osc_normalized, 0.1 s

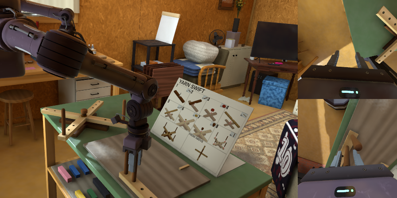R 383 -468 97, 0 0 -100, 84 54 0, 36. L 448 386 206, 0 0 -100, -30 -95 0, 52. Base. Camera -63 -1128 647, 55 76 -36, 83 -56 9

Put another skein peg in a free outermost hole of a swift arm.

[0.005, -0.001, -0.003, 0.000, 0.000, 0.000, 1.00, 0.000, 0.000, 0.000, 0.000, 0.000, 0.000, 0.05, 0.000, 0.000, 0.000]
